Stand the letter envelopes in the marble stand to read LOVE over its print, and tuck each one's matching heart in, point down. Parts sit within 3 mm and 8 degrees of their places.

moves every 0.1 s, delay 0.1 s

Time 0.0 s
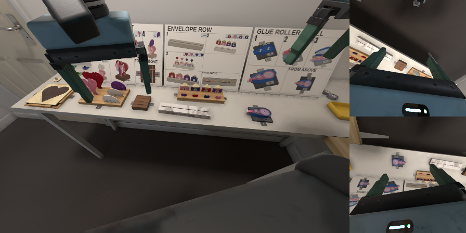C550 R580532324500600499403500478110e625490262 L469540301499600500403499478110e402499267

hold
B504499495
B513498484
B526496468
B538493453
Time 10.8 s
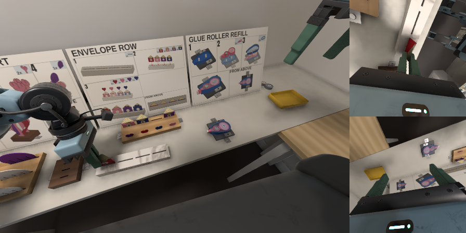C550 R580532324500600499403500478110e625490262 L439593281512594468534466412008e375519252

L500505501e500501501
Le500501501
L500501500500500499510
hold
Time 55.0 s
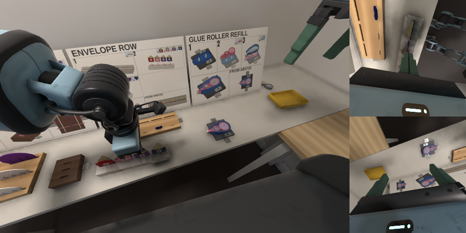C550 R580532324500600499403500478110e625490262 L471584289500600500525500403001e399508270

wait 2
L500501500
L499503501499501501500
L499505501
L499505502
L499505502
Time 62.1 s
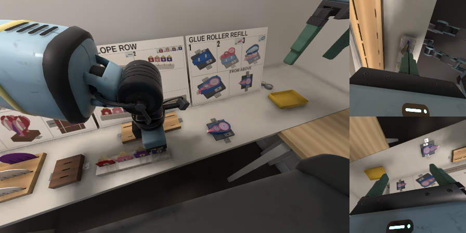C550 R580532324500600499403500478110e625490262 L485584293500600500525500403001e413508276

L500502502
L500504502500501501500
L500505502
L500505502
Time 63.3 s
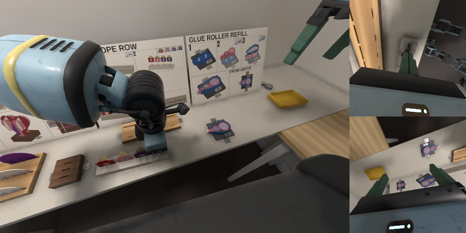C550 R580532324500600499403500478110e625490262 L485589294499600500524500403001e414510278

L500500500500500500507
hold
hold
hold
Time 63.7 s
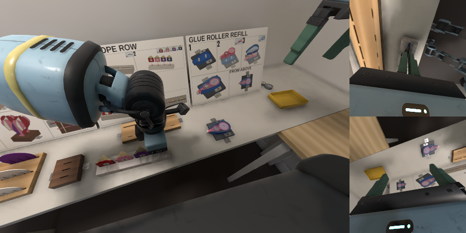C550 R580532324500600499403500478110e625490262 L485589294499600500524500403005e414510278

hold
L500492500
L498482500500500500540
L490471503500500500540
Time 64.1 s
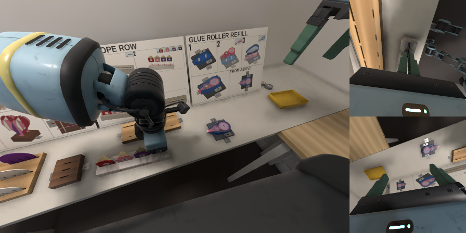C550 R580532324500600499403500478110e625490262 L485587294499600500524500403006e413510278

L481464506500500500540
L474460508500500500540e477483481
L470460509499500500528e476484479
L470462510
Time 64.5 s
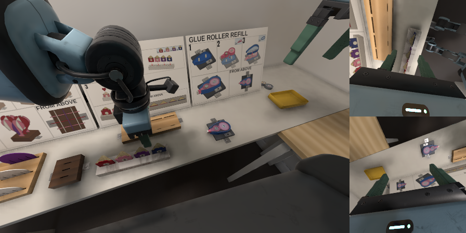C550 R580532324500600499403500478110e625490262 L476571296500600500524500403064e406504272

L472465509500500500500
L479474507
L486483504
L493492502
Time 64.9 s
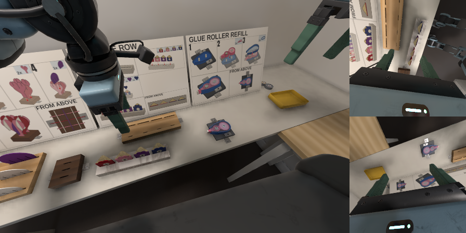C550 R580532324500600499403500478110e625490262 L466558300500600499524499403070e398500264

hold
L500500500
hold
hold
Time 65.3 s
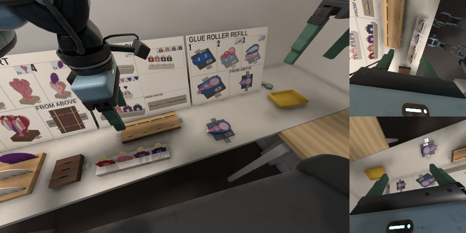C550 R580532324500600499403500478110e625490262 L464556300500600499524499403070e397499263

hold
hold
hold
hold
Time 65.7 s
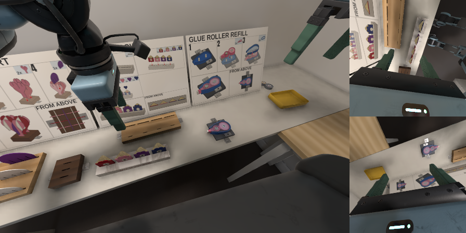C550 R580532324500600499403500478110e625490262 L465556300500600499524499403070e397499263

done
